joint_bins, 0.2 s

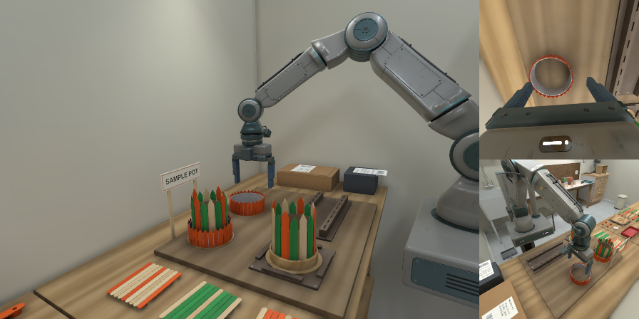R joints 4 38 24 91 -18 55 109, 602 122 108, 0 0 -100, -99 -12 0, 110. Torso joints 480. Camera 110 801 363, 61 -76 -21, -78 -62 -4

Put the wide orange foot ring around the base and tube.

132 137 126 118 126 129 122 254 128
